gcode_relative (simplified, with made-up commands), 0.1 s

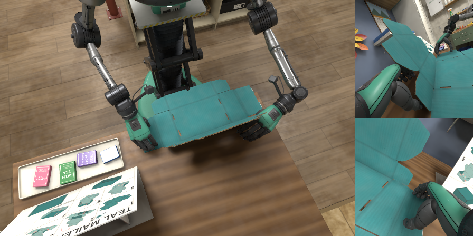R 445 -216 818, 3 24 -97, 100 4 4, 70, tips 16 4 124, 21 89 126, 4 87 125, -12 90 121, -27 91 109. L 537 140 839, 0 -59 -81, -44 73 -53, 66, tips 15 -6 124, 21 -87 126, 4 -87 125, -12 -87 122, -28 -89 109. Base. Camera 700 -198 1598, -35 12 -93, 32 95 1

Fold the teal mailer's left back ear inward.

T1 G91 G1 X0.0 Y0.0 Z0.0 A0.0 B0.0 C0.0 S68.8
T2 G91 G1 X0.7 Y5.7 Z-0.9 A-1.9 B3.9 C7.2 S66.5
